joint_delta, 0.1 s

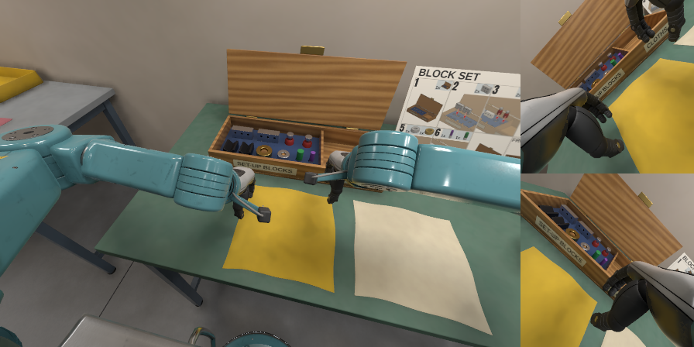R joints 88 32 -86 122 -135 91 -93, 474 -84 113, 1 0 -100, 100 2 1, 46, tips 15 17 124, 21 77 125, 4 77 125. L joints 80 39 -87 136 39 -97 92, 408 111 85, 0 0 -100, -100 1 0, 45, tips 15 -17 124, 21 -77 125, 4 -77 126. Torso joints 299. Base. Head 12 48. Camera 148 16 493, 66 14 -74, 21 -98 0

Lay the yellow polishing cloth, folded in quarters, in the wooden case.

R470521474564463521546499t500500500i500500500m500500500 L486483464484461510524499t500500500i500500500m500500500 B500500500
